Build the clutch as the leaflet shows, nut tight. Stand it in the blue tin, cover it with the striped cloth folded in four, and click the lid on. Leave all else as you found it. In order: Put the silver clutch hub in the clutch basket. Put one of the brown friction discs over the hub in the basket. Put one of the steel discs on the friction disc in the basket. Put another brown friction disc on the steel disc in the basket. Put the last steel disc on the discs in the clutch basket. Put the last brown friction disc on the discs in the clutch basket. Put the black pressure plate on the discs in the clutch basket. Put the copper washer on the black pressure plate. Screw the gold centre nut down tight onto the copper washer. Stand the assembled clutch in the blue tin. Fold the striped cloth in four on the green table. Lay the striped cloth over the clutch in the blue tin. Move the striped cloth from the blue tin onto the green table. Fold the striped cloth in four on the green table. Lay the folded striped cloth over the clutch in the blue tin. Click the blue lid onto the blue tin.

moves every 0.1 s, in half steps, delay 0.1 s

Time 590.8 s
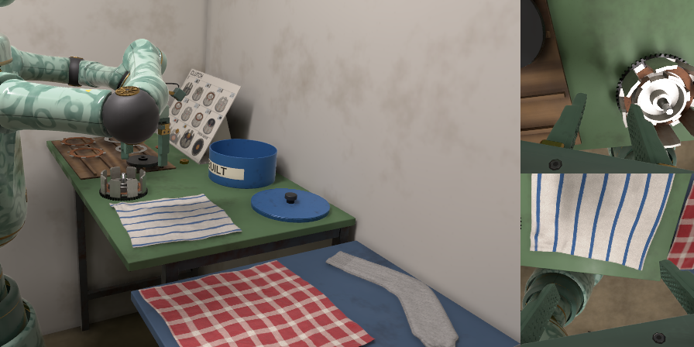C519 R445592529500600500577500436110e453551459 L415615613501600500523500403045e360565661

L480510606500474500500e421506529
L480512608502474500500
L480514608502476500500
L480514606502476502500
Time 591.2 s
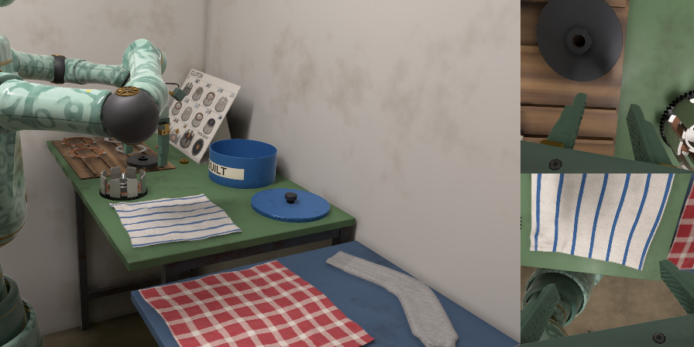C519 R445592529500600500577500436110e453551459 L411618635501600500540499408045e345566666

L480514606500476500500
L480514608500476500500
L478514608502474500500
L480514608502474500500
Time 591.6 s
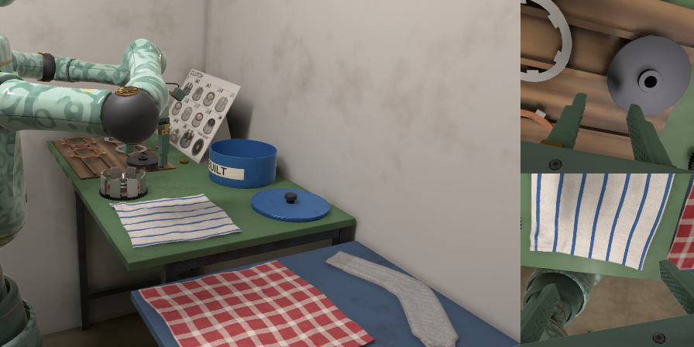C519 R445592529500600500577500436110e453551459 L407621657501600500556499417045e335565668

L481518601502476500500
L484520593502480500500
L486516575502484500500
L490512550500488500500
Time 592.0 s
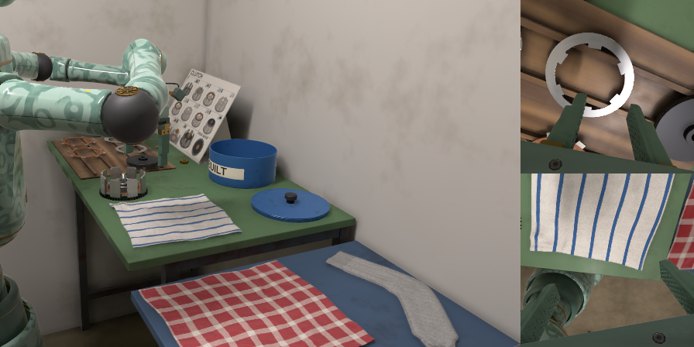C519 R445592529500600500577500436110e453551459 L404625677501600500568499426045e331566668

L496506527
L499502510502498500500
hold
hold
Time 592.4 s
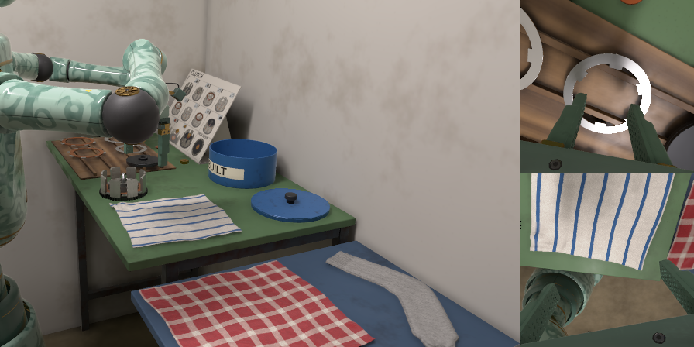C519 R445592529500600500577500436110e453551459 L403626681501600500570500428045e331566668

L500508498
L500516498
L500522498
L498524500500502500500
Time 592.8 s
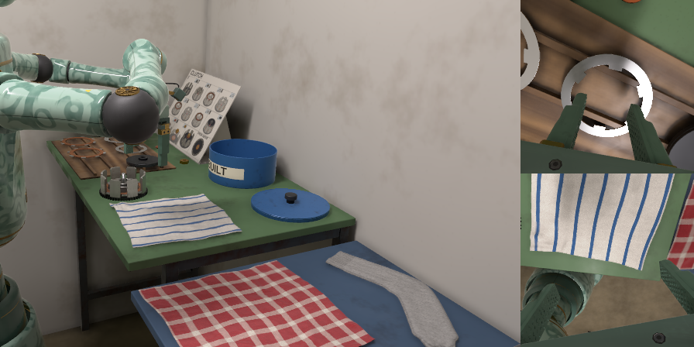C519 R445592529500600500577500436110e453551459 L403629680501600500570500428045e332567668

L498522500
L500516500
L500508498
L500504498500500500525
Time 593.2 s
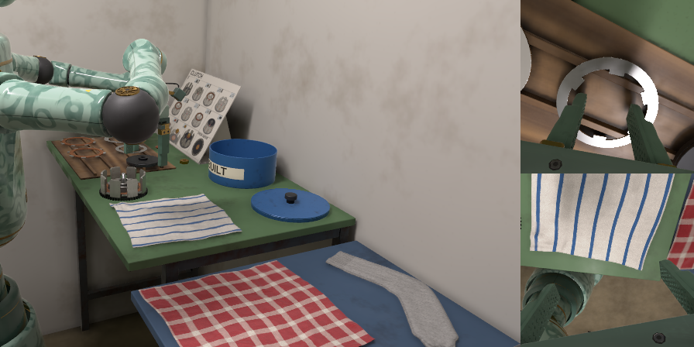C519 R445592529500600500577500436110e453551459 L403632680501600500569500428045e332568667

hold
L500498500
hold
hold
L498484500
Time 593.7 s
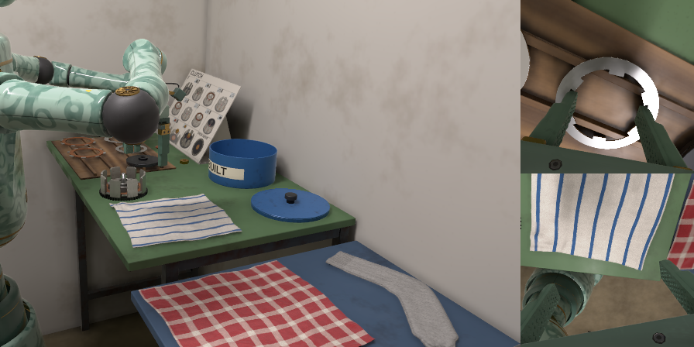C519 R445592529500600500577500436110e453551459 L403632680501600500569500428064e332568667

L499470496
L502450482500506498500
L505440461500514500500
L511452432500524500500
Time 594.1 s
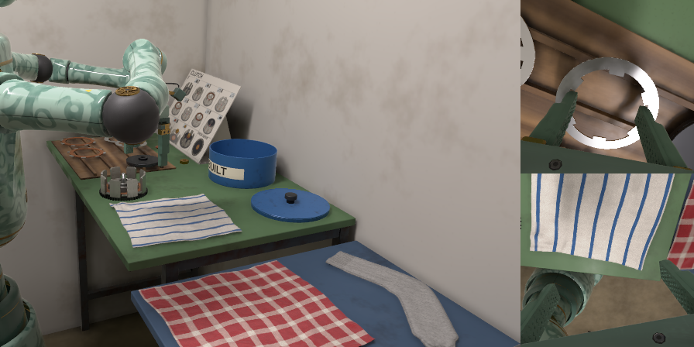C519 R445592529500600500577500436110e453551459 L404622675501600501564500423064e331565668

L518474407500532500500
L518486395500536500500
L518486393500538500500
L518486393498538500500
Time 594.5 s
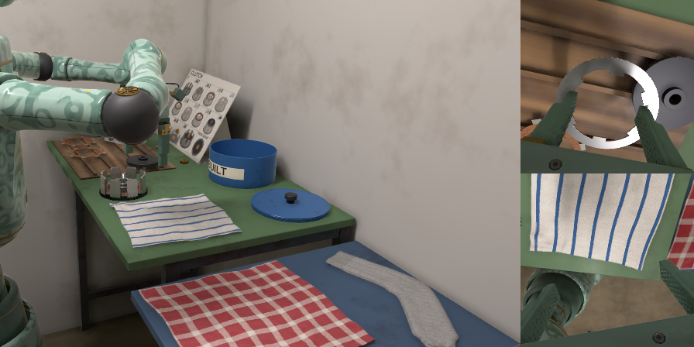C519 R445592529500600500577500436110e453551459 L407619656501600501545500411064e335565668

L518488393498538502500
L518488393498538502500
L518488395500538500500
L518488395500536500500
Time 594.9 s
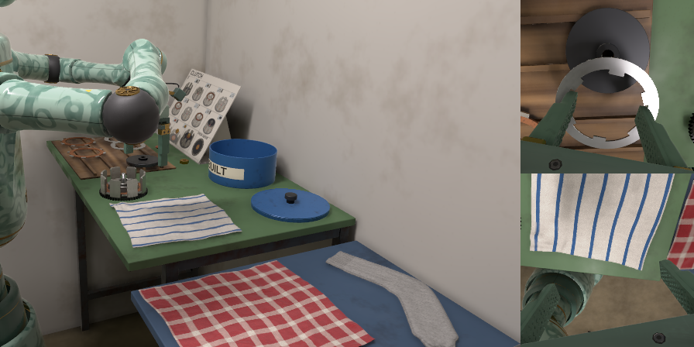C519 R445592529500600500577500436110e453551459 L411617634501600501519501402064e345566666

L518488395498536500500
L518490393498538500500
L518494393498538500500
L518500393500538500500
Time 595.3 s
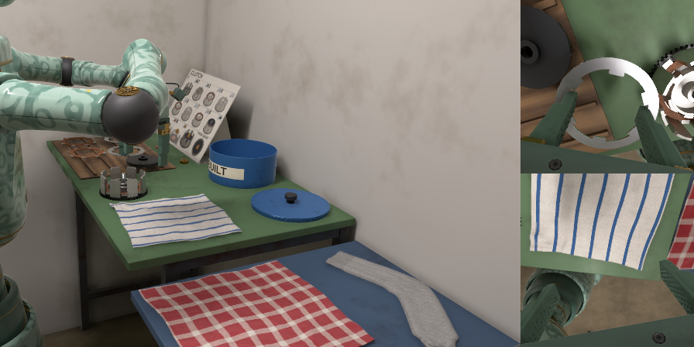C519 R445592529500600500577500436110e453551459 L414615612500600501492501400064e361567660

L519506397500536500500e577518453
L517510403500534500500
L514512411498530500500
L509510434498522498500
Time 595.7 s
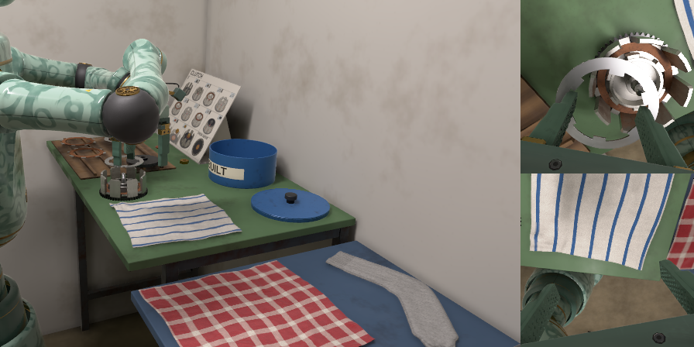C519 R445592529500600500577500436110e453551459 L418617592500600501468501405064e376570650

L507506459498514498500
L502500484
L499498494500502500500
hold
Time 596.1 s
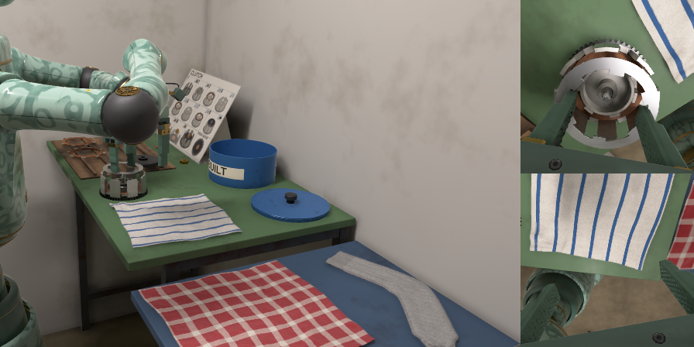C519 R445592529500600500577500436110e453551459 L419618587501600501462501407064e379571647

hold
L500508502500502500500
L500516502
L500524500
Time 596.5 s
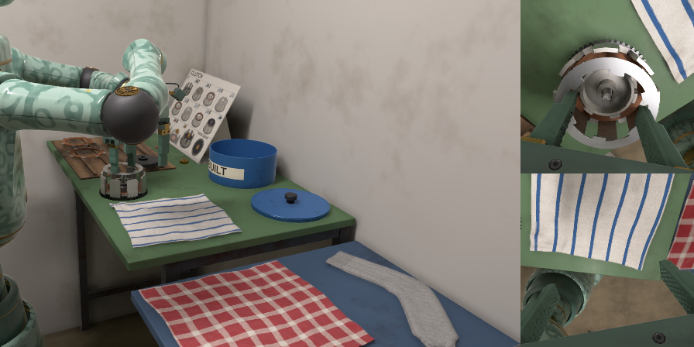C519 R445592529500600500577500436110e453551459 L419620587500600501461501408064e379572647

L500528500
L500530498
L500526500e491530495
L498520500e492526497
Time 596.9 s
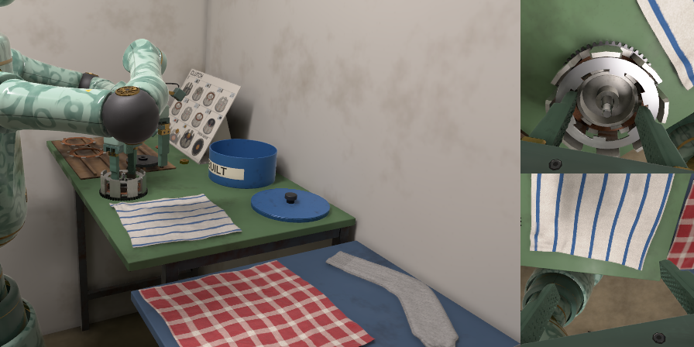C519 R445592529500600500577500436110e453551459 L419626587500600501461501408064e378577646

L498514500e494514499
hold
hold
hold
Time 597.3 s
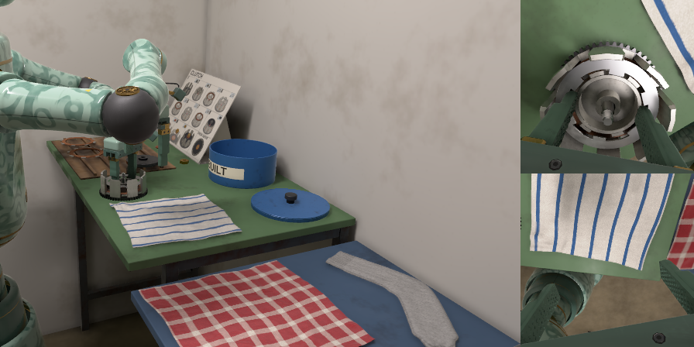C519 R445592529500600500577500436110e453551459 L419628587501600501461501408064e377579646

L500500498500500500492
hold
hold
L498498500
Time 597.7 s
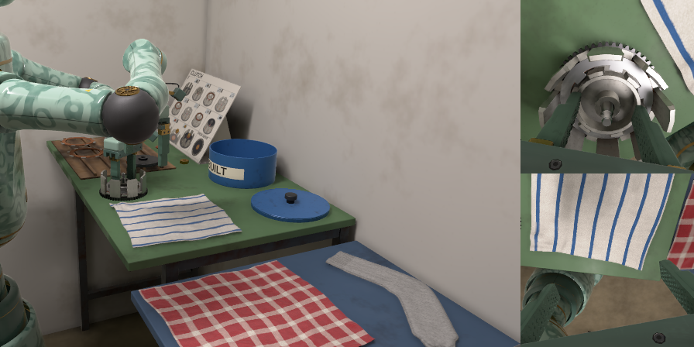C519 R445592529500600500577500436110e453551459 L419628587500600501461501408056e377579645

L498492500
L498478500
L495458507500498500497
L487438520500494498500
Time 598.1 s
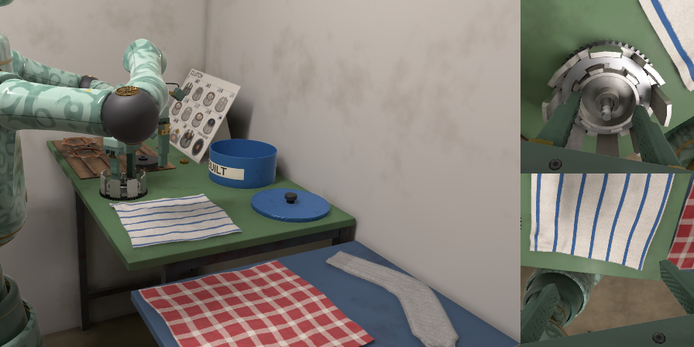C519 R445592529500600500577500436110e453551459 L419624587501600501462501408053e378576647

L470442544500484500500
L451464573500474500500e435468557
L439486591500468502500e408486565
L434496596500466502500
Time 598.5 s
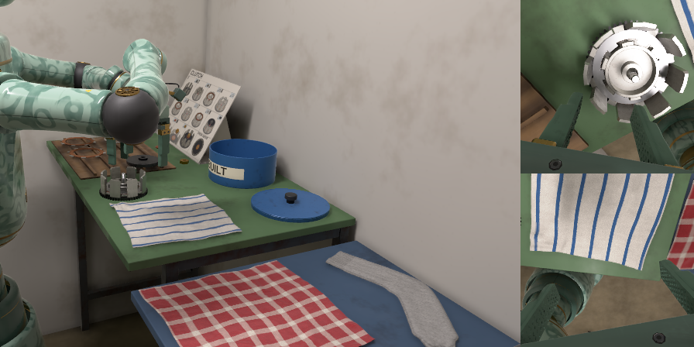C519 R445593529500600500577500436110e453551459 L410616600501600500477501403053e366569658

L434502596500464502500
L434510596500464500500
L434516596500466500500
L434518596500466502500
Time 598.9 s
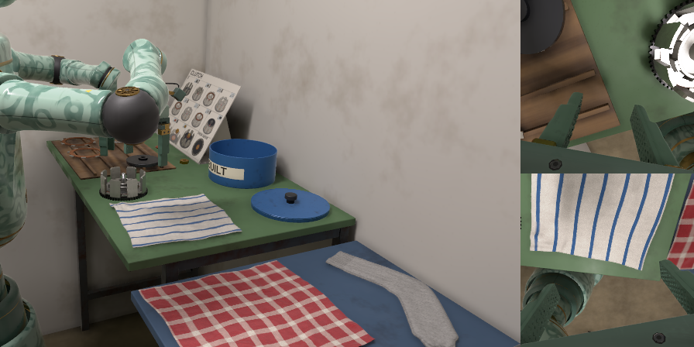C519 R445592529500600500577500436110e453551459 L397617620501600500502500400053e341566667

L436518595500466502500
L438518593502466500500
L436520593502466500500
L436520593500466500500
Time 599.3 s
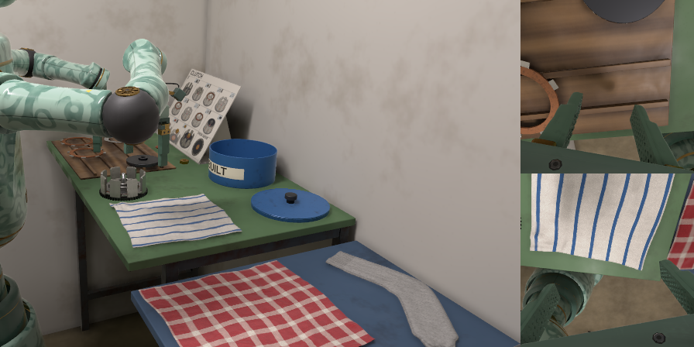C519 R445592529500600500577500436110e453551459 L384621640501600500526500404053e317561668

L439518591500468500500
L443516586502470502500
L453514571502476502500
L468510547500482500500
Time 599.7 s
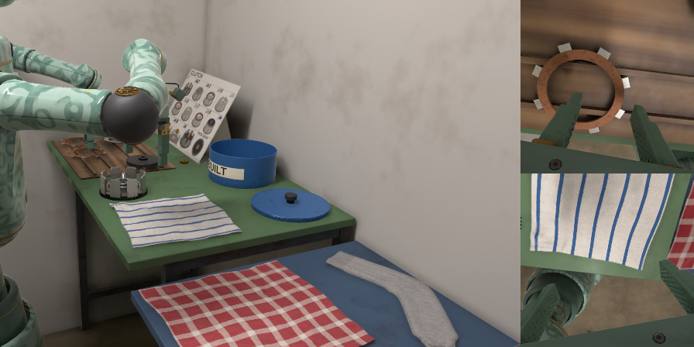C519 R445592529500600500577500436110e453551459 L372625659501600500548499412053e302555665

L481504527500490500500
hold
hold
L500500498
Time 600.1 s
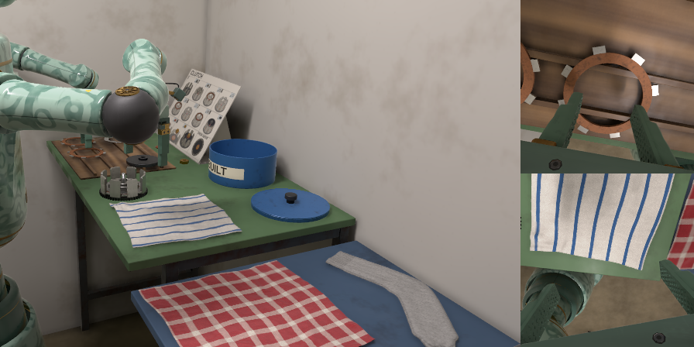C519 R445592529500600500577500436110e453551459 L371626661501600500550499413053e300554664

hold
L500504498
L500512498
L500520498
L500524498
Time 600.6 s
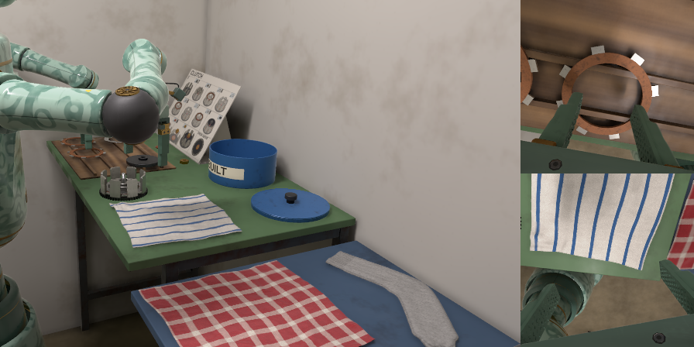C519 R445592529500600500577500436110e453551459 L371628661501600500550500413053e300554664

L498524498
L498520500
L500514500
hold
